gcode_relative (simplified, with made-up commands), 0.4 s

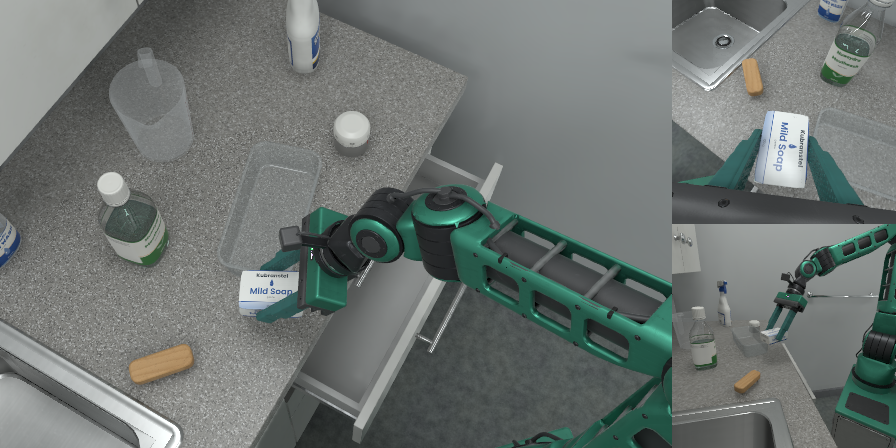R 622 225 1021, 16 54 -82, 95 -30 -2, 61. Camera 219 240 2054, 42 -12 -90, -27 -96 0

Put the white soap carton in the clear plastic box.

G91 G1 X85.8 Y-10.1 Z2.2 A-0.4 B0.2 C-7.9 S57.5
